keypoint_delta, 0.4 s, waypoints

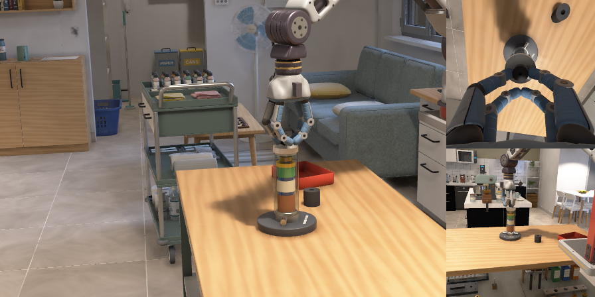R 137 357 1586, 0 100 0, 93 0 36, 22, tips 19 -19 147, 18 19 147, -18 7 143, -18 -7 143. Camera 572, -1 23 97, 100 3 0

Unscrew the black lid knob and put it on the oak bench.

R496500499494500509508500494t500497500i500504500m500504500r500496500
